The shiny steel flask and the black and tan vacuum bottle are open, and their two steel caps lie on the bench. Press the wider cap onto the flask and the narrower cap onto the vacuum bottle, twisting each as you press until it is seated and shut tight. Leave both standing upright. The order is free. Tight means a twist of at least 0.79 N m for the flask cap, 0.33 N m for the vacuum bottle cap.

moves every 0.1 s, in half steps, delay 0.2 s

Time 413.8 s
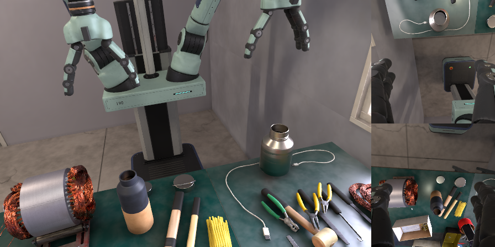C529 R437554411500600500598500520152t500408677i515590678m485590678e399479491 L567549444500600500402500480152t500592677i515409678m485409678e543480530

hold
R501506498500498500500t500504500i500497500m500497500 L494502498499502502500t500496500i500504500m500504500
R503514497500494500500t500507500i500493500m500493500 L488508493497504503500t500493500i500508500m500508500
R506530494500484500500t500510500i500490500m500490500 L472520483494510506500t500490500i500510500m500510500
R510548489499476502500t500510500i500490500m500490500 L456532474488514509500t500490500i500510500m500510500
R516574485501466503500t500509500i500490500m500490500 L440544461483520513500t500491500i500510500m500510500
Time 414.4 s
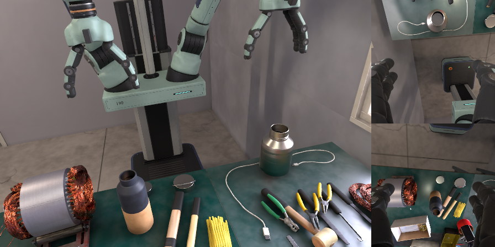C529 R438558411500600500597500526145t500416677i515583679m485583679e399480490 L564551442498600498401497483145t500585677i515417678m485417678e543480530

R521596482501456503500t500507499i500490499m500490499 L424554451479526518500t500493500i500510500m500510500
R523610477501450503500t500506499i500490499m500490499 L413564445474530518500t500494500i500504500m500504500
R524616475500448500500t500506500i500490500m500490500 L408568443470532519500t500494500i500504500m500504500
R526616475501448498500t500507500i500490500m500490500 L410570444468532518500t500501500i500503500m500503500
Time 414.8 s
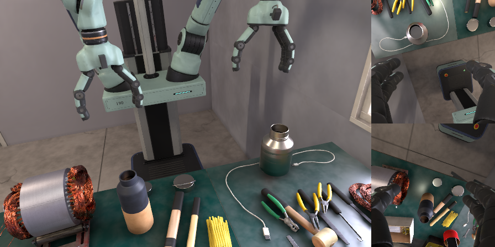C529 R442573407498600501587502550124t500425677i515571678m485571678e402484485 L551561434487598488401487499125t500575677i515428678m485428678e544480530

R530614477499448497500t500508500i500489500m500489500 L410570444467530516500t500490502i500513501m500513501
R532612477499450497500t500508500i500488500m500488500 L409570441465530515500t500501500i500501500m500501500
R529608479499454496500t500508500i500489500m500489500 L409568439464530517500t500500499i500499500m500499500
R526596480498460495500t500508500i500495500m500495500 L412570438461530520500t500502498i500495499m500495499
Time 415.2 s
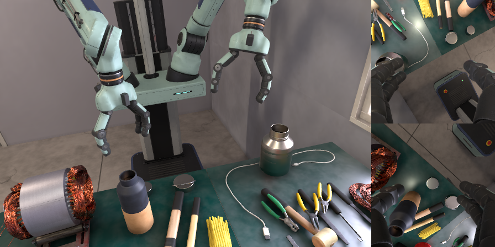C529 R448601402497600501558501581100t500435677i515557678m485557678e407498471 L528577419470590470407478529109t500568678i515436679m485436679e548485525

R522578480497466497500t500509500i500496500m500496500 L416574440460528524500t500500499e571580458
R517554487497476497500t500509500 L422572446460526524500
R512530491499486497500t500501500i500496500m500496500 L431564450461524524500i500499500m500499500e575610457
R506516496499492497500t500499500i500499500m500499500 L434556453463522525500e564616457
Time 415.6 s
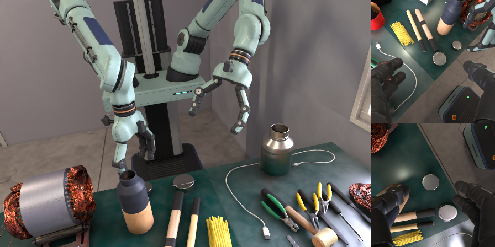C529 R453618398499600500536500593083t500445677i515550678m485550678e409508464 L510592406450574456419477554116t500570677i515432678m485432678e560500515

Rt500502500 L440552455464518523500e555620460
Rt500508500i500495500m500495500 L444550456465514521500e547626464
Rt500501500i500501500m500501500 L445548459467512520500
Rt500501500 L446548461468512518500e531642467
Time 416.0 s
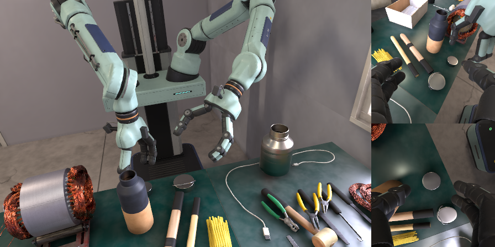C529 R454621397500600500533500594078t500448677i515548678m485548678e409510463 L496603397433553449431480570117t500571677i515431678m485431678e570524506

R500500500 L450548461468510518500e519642471
L450548461465508519500e506644472
L450550463465508519500e491644471
L450550463466508517500e475638474
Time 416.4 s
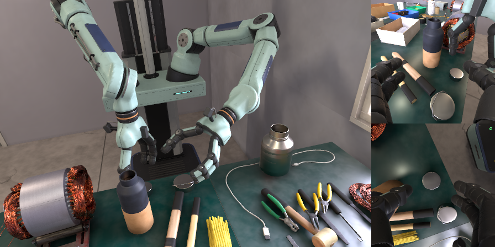C529 R454620397500600500533500594078t500448677i515549678m485549678e409510463 L484612388423532445440489579117t500571677i515431678m485431678e573552499

L460540470474504514500
L471526479481502510500
L487514489490500505500
hold
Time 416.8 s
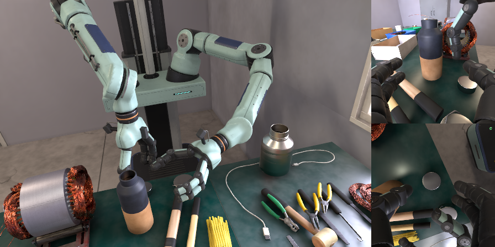C529 R454620397500600500533500594078t500449677i515549678m485549678e409510463 L476620382418514445444499583117t500571677i515431678m485431678e568575494

hold
hold
R498510499t500502500i500498500m500498500
R497524497t500505500i500495500m500495500
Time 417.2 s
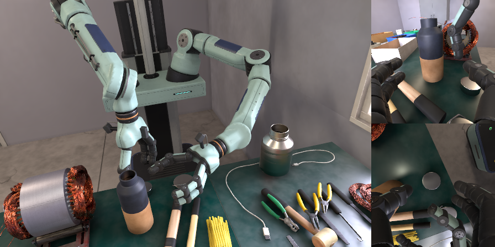C529 R454620397500600500533500594078t500449677i515549678m485549678e409510463 L475621381418513444444500583117t500571677i515431678m485431678e567577494

R497544497
R498558495499500502500t500505500i500495500m500495500
R499560497
R501554498t500512498i500491499m500491499
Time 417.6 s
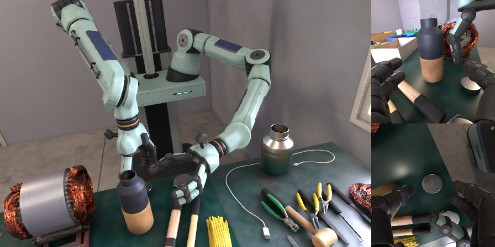C529 R453629397500600500533500594069t500453677i515545678m485545678e410515460 L475621381418513444444500583117t500571677i515431678m485431678e567577494

R502538501t500501500i500499500m500499500
R500522500t500499500
R499510502
hold
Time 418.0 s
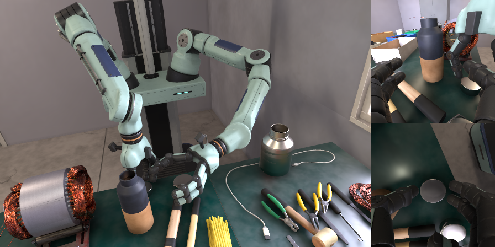C529 R453637396499600500533500594061t500458676i515541678m485541678e412520458 L475621381418513444444500583117t500571677i515431678m485431678e567577494

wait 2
R500500500t500503500i500497500m500497500 Lt500496500i500503500m500503500
R500502500t500505500i500495500m500495500 Lt500492500i500507500m500507500
Lt500490500i500510500m500510500
Rt500505500i500495500m500495500 Lt500499500i500502500m500502500
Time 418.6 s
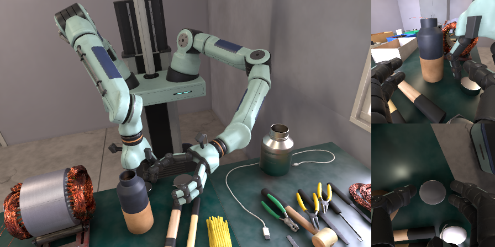C529 R453638397500600500533500594063t500457676i515542678m485542678e411520458 L475621381418513444444500583116t500570677i515431678m485431678e567577494

Rt500505500i500495500m500495500 Lt500491501i500508501m500508501
Rt500505500i500495500m500495500 Lt500503500i500502500m500502500
Rt500505500i500495500m500495500 Lt500500499i500504500m500504500
Rt500505500i500495500m500495500 Lt500499499
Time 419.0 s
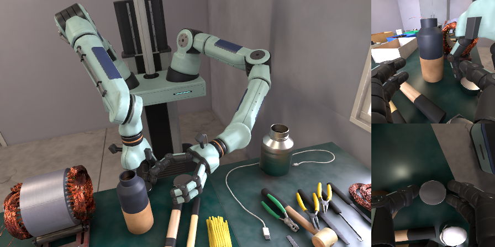C529 R453638397500600500533500594050t500463676i515535678m485535678e411520458 L475621381418513444444500583098t500560677i515440679m485440679e567577494

Rt500499500i500495500m500499500 Lt500497500i500502500m500502500
Rt500505499i500496499m500496499 Lt500485500i500511500m500511500
Rt500517495i500488497m500487497 Lt500499500i500501500m500501500
R498498499t500529490i500481494m500479494 Lt500498500i500502500m500502500
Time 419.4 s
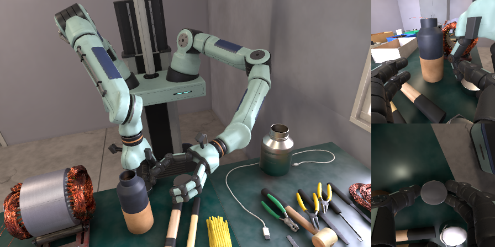C529 R453638397500600500533500594045t500465677i515532678m485533678e411520458 L475621381418513444444500583094t500560677i515443678m485443678e567577494

R498490499t500531489i500478493m500477493 Lt500505500i500495500m500495500
R498480499t500530488i500476492m500475492
R497466503t500529489 L500500500t500502500
R493452508
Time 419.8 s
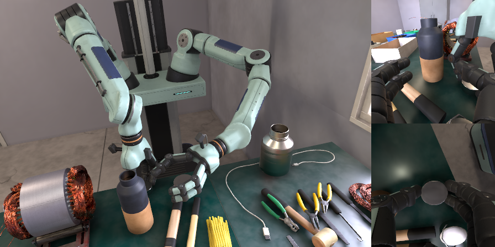C529 R453637396500600500533500594041t500468676i515531678m485532678e411519458 L475621381418513444444500583089t500557677i515445678m485445678e567577494

R481438517497502503500e491442531 L493502495
R474428525494502504500 L484502490
R477418522494498504500 L471504481
R482416508497494503500 L459508472
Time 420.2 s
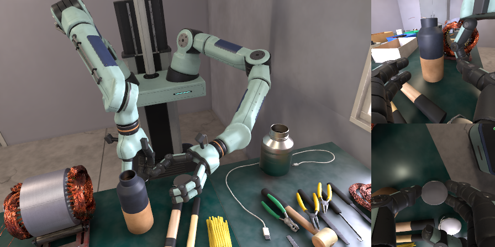C529 R451628398499600499534502594041t500468676i515531678m485532678e409512462 L475621381418513444444500583092t500558677i515443678m485443678e567577493

R501412485501492503500 L447510464
R517410466504488501500 L445510459
R530414453504486499500 L449510465
R533420450505486498500 L457508472
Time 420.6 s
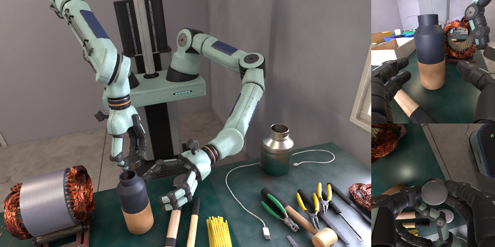C529 R448608399497600496529505595041t500468676i515531678m485532678e407501469 L465623374418512445444500583092t500558677i515443678m485443678e555580486

R532426452505486498500 L470504478
R530434458505488498500 L482500485
R524450468503492499500 L490500492
R516466478500494500500 L495500496
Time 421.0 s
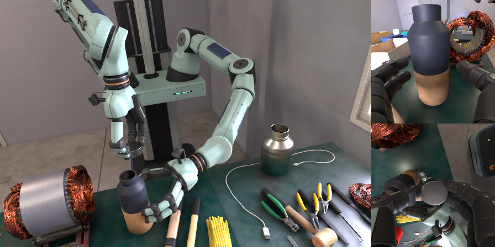C529 R455591389499600499520501598041t500468676i515531678m485532678e413507465 L457624368418513445444500583092t500558677i515443678m485443678e548581482

R509482488500496500500
hold
hold
hold
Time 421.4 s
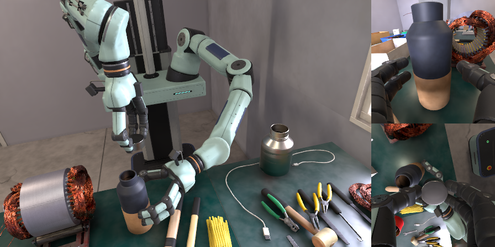C529 R458585385500600500516500599041t500468676i515531678m485532678e416511464 L456624367418513444444500583092t500558677i515443678m485443678e547581481

hold
L500500500499500502500t500496500i500503500m500503500
Lt500495500i500504500m500504500
L498500499t500495500i500504500m500504500
Lt500495500i500505500m500505500
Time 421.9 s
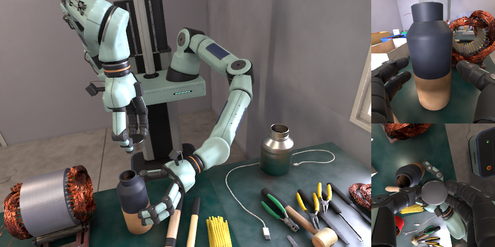C529 R458585385500600500516500599041t500468676i515531678m485532678e416511464 L456624367418512444444500583090t500556677i515444678m485444678e547582481

Lt500496500i500505500m500505500
Lt500495500i500505500m500505500
Lt500495500i500505500m500505500
Lt500495500i500505500m500505500
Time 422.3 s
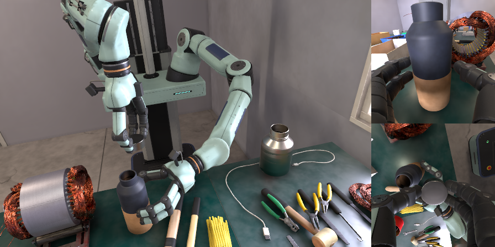C529 R458585385500600500516500599041t500468676i515531678m485532678e416511464 L456624367418512444444500583078t500551677i515450678m485450678e547582481

Lt500495500i500505500m500505500
Lt500495500i500500499m500505500
Lt500495500i500499500m500500499
Lt500495499i500505499m500505499
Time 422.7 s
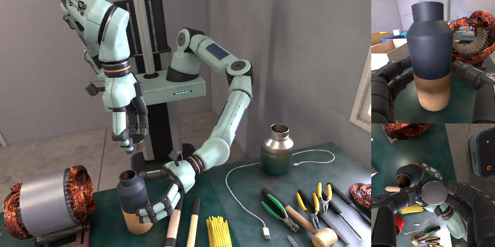C529 R458585385500600500516500599041t500468676i515531678m485532678e416511464 L456624367418512444444500583068t500545677i515454679m485454679e547582481

L499496502t500484497i500516498m500514498
L501492503t500473493i500525496m500524496
L497486514t500470491i500525495m500526495
L490484528t500468490i500526494m500526494
L482486551
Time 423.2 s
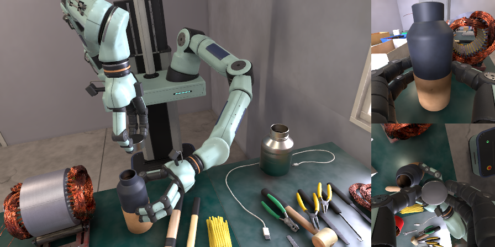C529 R458585385500600500516500599041t500468676i515531678m485532678e416511464 L456624368418512444444500583064t500543677i515456678m485456678e547582481

L479488569
L479496575t500469491
L482504566
L486512544
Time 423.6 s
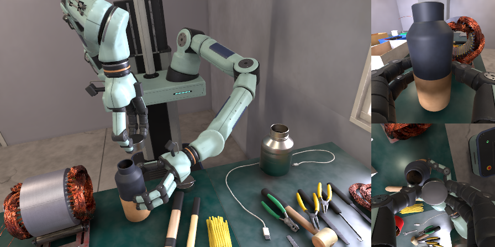C529 R458585385500600500516500599041t500468676i515531678m485532678e416511463 L452621379418512444443500582063t500542676i515456678m485456678e558584488

L491516524
L496514511
L497510503
hold
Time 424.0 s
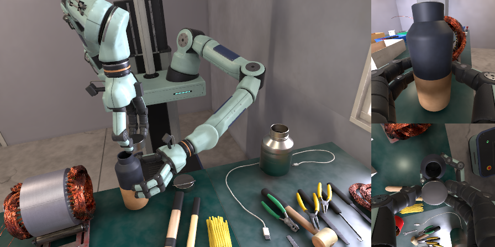C529 R458585385500600500516500599041t500468676i515531678m485532678e416511463 L450623387418512444443500582063t500542676i515456678m485456678e561589492

hold
hold
R493504502501500504500
R484512503503500510500
